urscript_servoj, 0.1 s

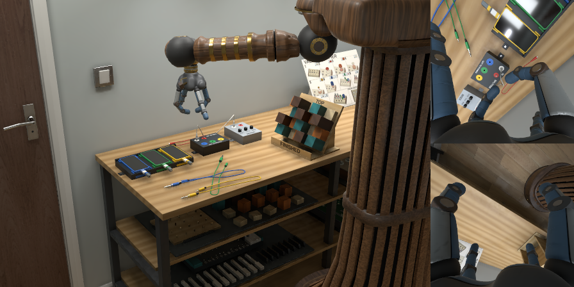R joints 100 83 -88 134 86 -96 -57, 412 -496 283, 0 0 -100, 0 100 0, 195, tips 0 -110 179, 109 0 179, 0 109 179, -109 0 179. L joints 63 85 -100 91 87 -85 -58, 670 466 177, -9 2 -100, -5 100 2, 24, tips 0 22 163, 144 0 160, 0 -22 163, -144 0 160. Torso joints 402. Base. Camera -1331 1165 938, 85 -34 -39, -38 -93 -1
servoj([1.7515, 1.4458, -1.5400, 2.3346, 1.4992, -1.6786, -0.9935]) # right
rq_move(0) # right
set_thumb([0.000, -0.110, 0.179]) # right
set_index([0.109, 0.000, 0.179]) # right
set_middle([0.000, 0.109, 0.179]) # right
set_ring([-0.109, 0.000, 0.179]) # right
servoj([1.1064, 1.4905, -1.7500, 1.5936, 1.5133, -1.4791, -1.0202]) # left
rq_move(224) # left
set_thumb([0.000, 0.022, 0.163]) # left
set_index([0.144, 0.000, 0.160]) # left
set_middle([0.000, -0.022, 0.163]) # left
set_ring([-0.144, 0.000, 0.160]) # left
set_torso([0.402])
set_base([0.000, 0.000, 0.0000])

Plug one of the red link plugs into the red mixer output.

servoj([1.7524, 1.4447, -1.5417, 2.3346, 1.4982, -1.6780, -0.9942]) # right
servoj([1.0624, 1.4796, -1.7670, 1.4818, 1.4961, -1.4239, -1.3619]) # left
rq_move(223) # left
set_thumb([0.000, 0.021, 0.163]) # left
set_index([0.147, 0.000, 0.156]) # left
set_middle([0.000, -0.023, 0.163]) # left
set_ring([-0.146, 0.000, 0.158]) # left
set_base([0.000, 0.000, -0.0002])
